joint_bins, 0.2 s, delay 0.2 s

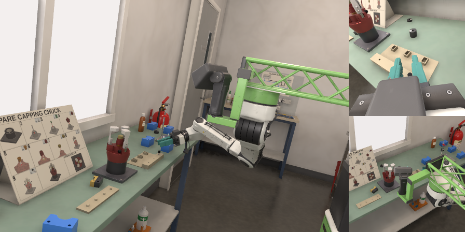R joints 99 56 -74 94 114 -65 -61, 784 -330 90, 72 61 -34, 65 -76 0, 23. Torso joints 401. Base. Camera 296 1124 564, 28 -94 -20, -93 -32 17

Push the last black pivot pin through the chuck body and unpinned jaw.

127 124 127 124 126 127 123 63 128 128 128 128
